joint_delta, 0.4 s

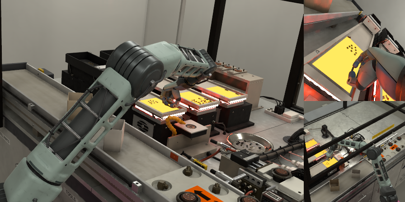R joints 14 37 35 72 18 70 -84, 937 107 130, -1 0 -100, -5 100 0, 5, tips 15 26 90, 16 50 91, 6 37 58, -8 34 52, -18 33 47. Camera -58 -862 644, 64 69 -34, 75 -65 11

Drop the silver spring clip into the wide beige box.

R499500500498500503501495t501504499i501496499m500500498r499501498l500501498
